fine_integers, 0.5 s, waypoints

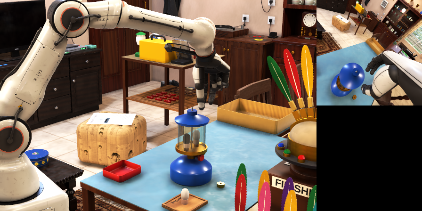R 741 -45 1088, 0 0 -100, 84 54 0, 50, tips 21 30 177, 34 101 178, 9 102 177, -14 57 94, -31 56 84. Camera -313 -1223 1549, 56 77 -29, 81 -59 0
74118,-4500,108816,15055,27534,-20,4990,2126,3044,17661,3421,10147,17802,886,10182,17740,-1392,5705,9364,-3056,5552,8437

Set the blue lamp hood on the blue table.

72884,356,109846,14505,27893,-51,4953,2142,3034,17657,3419,10153,17799,884,10189,17737,-1404,5757,9332,-3001,5548,8418
